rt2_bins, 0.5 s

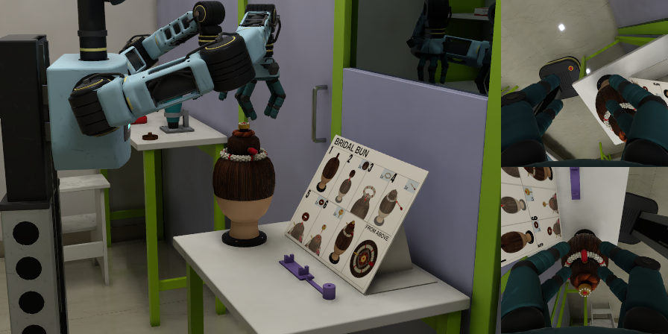R 438 2 360, 0 0 -100, -97 -24 0, 34, tips 19 -25 131, 19 25 131, -19 25 131, -19 -25 131. L 341 308 360, -1 0 -100, 96 -28 -1, 58, tips 19 37 131, 19 -37 131, -19 -37 131, -19 37 131. Base. Camera 178 -1694 665, 13 96 -25, 99 -14 0

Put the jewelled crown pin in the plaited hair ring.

1 128 128 128 128 128 128 176 128 128 128 128 128 128 128 128 128 128 128 128 128 128 128 128 128 128 123 128 128 128 128 128 128 128 128 128 128 128 128 128 128 128
